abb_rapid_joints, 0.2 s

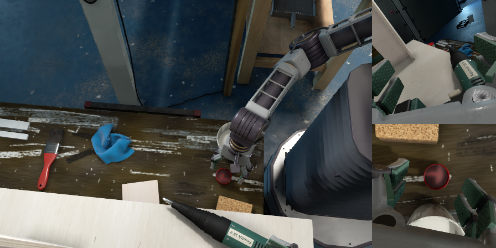R joints 43 4 -57 88 -140 93 -5, 526 134 87, 11 24 -96, 91 -41 0, 82. L joints -27 28 44 135 93 -48 130, 481 413 350, 90 -43 -7, -43 -88 -19, 112. Torso joints 261. Camera 602 428 1075, 7 -40 -91, -99 -10 -3
T_ROB_R: MoveAbsJ [43.1,3.8,-56.7,88.4,-139.9,92.7,-4.6], vmax, fine, tool0;
T_ROB_R: g_MoveTo 81.9;
T_ROB_L: MoveAbsJ [-26.8,27.7,44.0,134.5,93.4,-47.6,130.0], vmax, fine, tool0;
T_ROB_L: g_MoveTo 112.0;
Set_torso [261.3];

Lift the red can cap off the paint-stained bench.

T_ROB_R: MoveAbsJ [43.0,3.8,-56.8,88.2,-139.9,92.5,-4.7], vmax, fine, tool0;
